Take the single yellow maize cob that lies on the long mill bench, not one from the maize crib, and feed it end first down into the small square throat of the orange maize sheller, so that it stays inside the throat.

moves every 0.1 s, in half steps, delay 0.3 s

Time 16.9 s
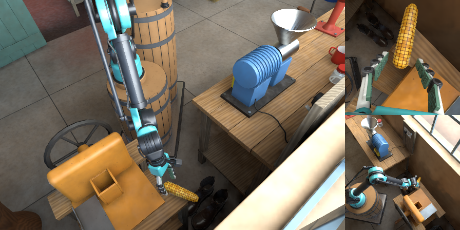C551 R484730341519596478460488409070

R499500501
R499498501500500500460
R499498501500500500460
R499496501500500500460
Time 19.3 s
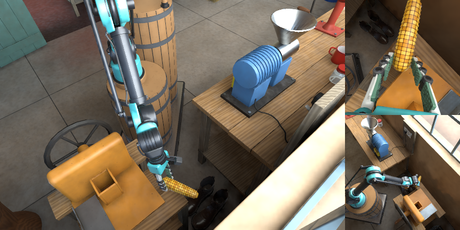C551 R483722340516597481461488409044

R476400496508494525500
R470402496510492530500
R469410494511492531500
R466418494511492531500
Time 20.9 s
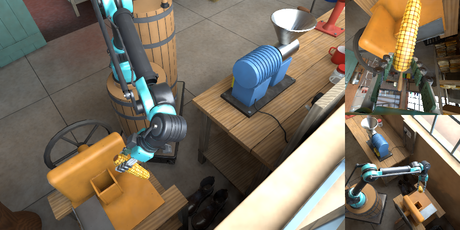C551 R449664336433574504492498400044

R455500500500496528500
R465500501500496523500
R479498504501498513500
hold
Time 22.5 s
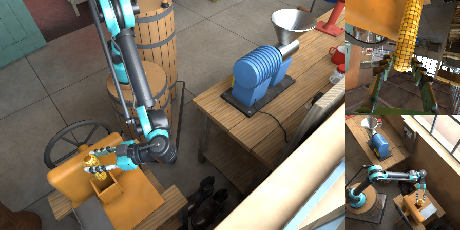C551 R424667336404528501499500400044

R499552501
R500552503
R500552503
R501552501
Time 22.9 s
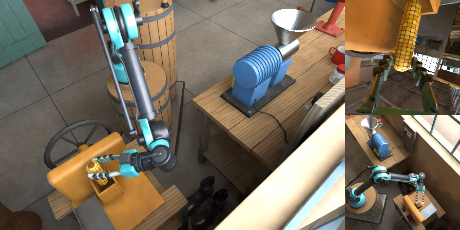C551 R423680336403526501499500400044

R500552500
R499548501
R499544501
R500536503
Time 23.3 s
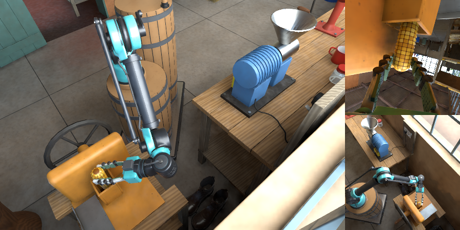C551 R423693336403526501499500400044

R500524503
R500512503
hold
R499496501
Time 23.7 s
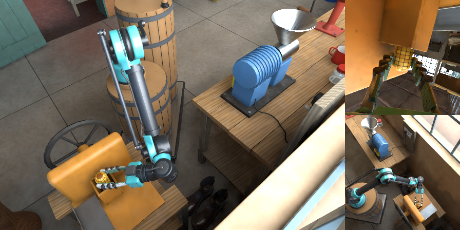C551 R423702336403526501499500400044

hold
R499496501500500500514
R499496501500500500511
hold
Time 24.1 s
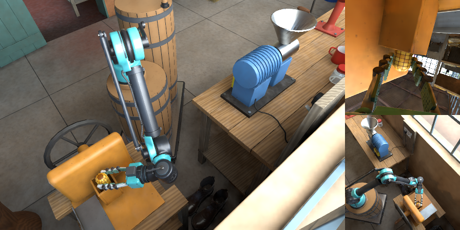C551 R423704336403526501499500400044

hold
hold
hold
R504496501
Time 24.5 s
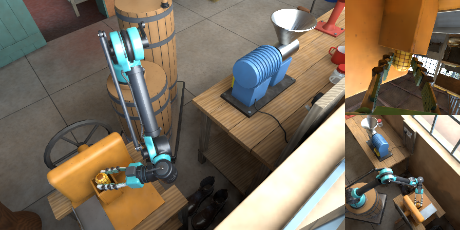C551 R423703336403526501499500400050

R518486501499500496500
R537472503499500490500
R552456501500500483500
R558442499501500479520
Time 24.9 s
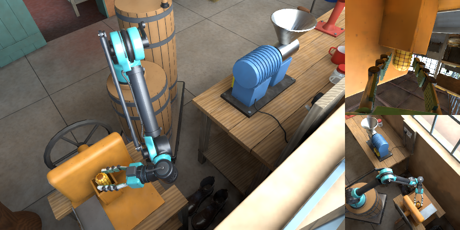C551 R424703336404526501499500400055

R552428499499500476500
R545422497499500476500
R530426496500500477500
R517436494499498482500
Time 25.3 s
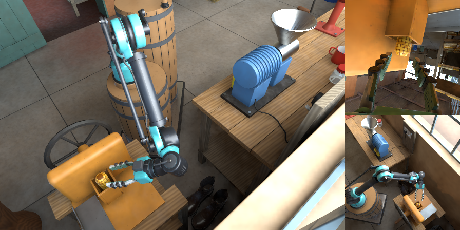C551 R436693335408539501499500400055

R506460497499498490500
R500486500500500497500
hold
hold
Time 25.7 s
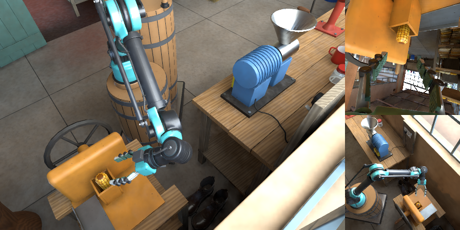C551 R442678334415553501499500400075

hold
hold
hold
hold
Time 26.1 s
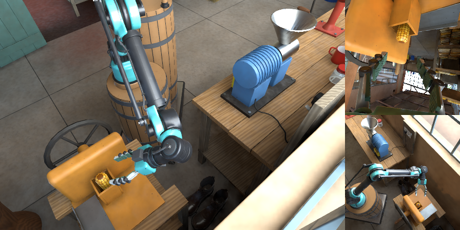C551 R442678334415553501499500400075

hold
hold
hold
hold
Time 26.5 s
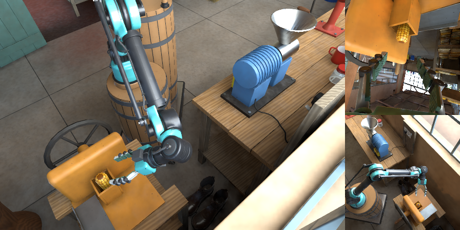C551 R442678334415553501499500400075

hold
hold
hold
hold
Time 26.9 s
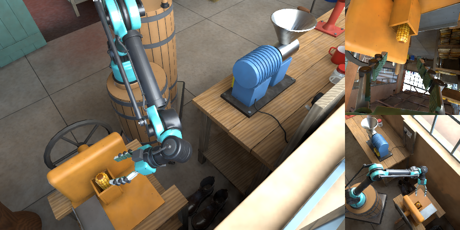C551 R442678334415553501499500400075

hold
hold
hold
hold
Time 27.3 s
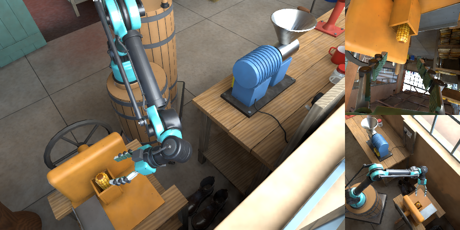C551 R442678334415553501499500400075

done
